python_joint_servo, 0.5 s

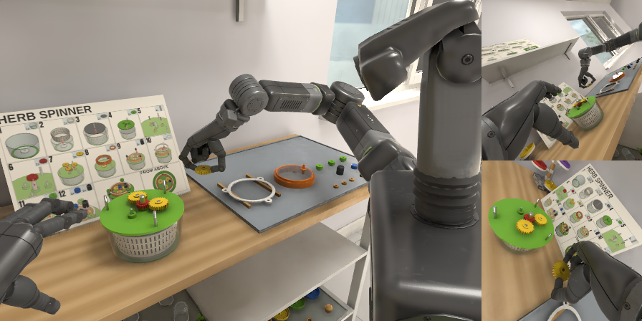R joints 134 62 -103 116 84 -73 48, 498 -244 126, 0 0 -100, 99 15 0, 21, tips 17 22 106, 17 71 108, 7 45 63, -10 42 56, -22 42 51. L joints 121 65 -109 98 6 48 91, 503 157 181, 15 -75 -64, -12 63 -77, 96, tips 15 12 123, 21 -106 124, 4 -106 125, -13 -107 122, -28 -104 102. Torso joints 173. Base. Camera 182 385 467, 30 -86 -40, -94 -34 2
right.servo_j([2.331, 1.086, -1.796, 2.032, 1.472, -1.267, 0.832])
right.gripper.move(0.021)
right.move_thumb(0.017, 0.022, 0.106)
right.move_index(0.017, 0.071, 0.108)
right.move_middle(0.007, 0.045, 0.063)
right.move_ring(-0.010, 0.042, 0.056)
right.move_little(-0.022, 0.042, 0.051)
left.servo_j([2.119, 1.140, -1.909, 1.715, 0.097, 0.834, 1.585])
left.gripper.move(0.096)
left.move_thumb(0.015, 0.012, 0.123)
left.move_index(0.021, -0.106, 0.124)
left.move_middle(0.004, -0.106, 0.125)
left.move_ring(-0.013, -0.107, 0.122)
left.move_little(-0.028, -0.104, 0.102)
torso.move(0.173)
base.move(0.000, 0.000, 0.000)

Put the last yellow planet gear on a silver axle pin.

right.servo_j([2.254, 0.713, -1.765, 1.815, 1.482, -1.175, 0.887])
right.gripper.move(0.006)
right.move_thumb(0.017, 0.030, 0.104)
right.move_index(0.018, 0.063, 0.105)
right.move_ring(-0.010, 0.042, 0.057)
right.move_little(-0.021, 0.041, 0.051)
left.servo_j([2.119, 1.141, -1.909, 1.717, 0.097, 0.834, 1.585])
